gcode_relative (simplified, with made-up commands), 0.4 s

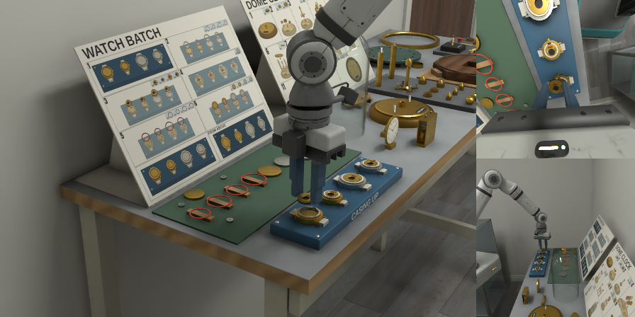R 380 400 66, 0 -1 -100, -99 -13 1, 29. Camera -326 1073 565, 73 -55 -41, -61 -80 -1

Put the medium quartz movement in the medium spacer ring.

G91 G1 X-7.9 Y3.1 Z-1.9 A-0.1 B-0.2 C3.4 S21.8
